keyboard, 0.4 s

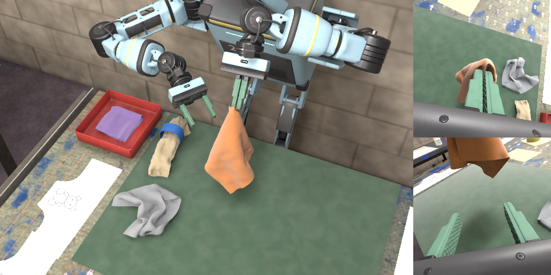R -50 1112 1043, 45 31 -84, -88 2 -47, 61. L 46 906 896, -23 75 -62, -94 0 35, 2. Base. Camera 2158, -3 75 66, 100 3 0

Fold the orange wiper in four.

R> d9 f1 s3 e4 L> a5 f1 s2 q11 x2
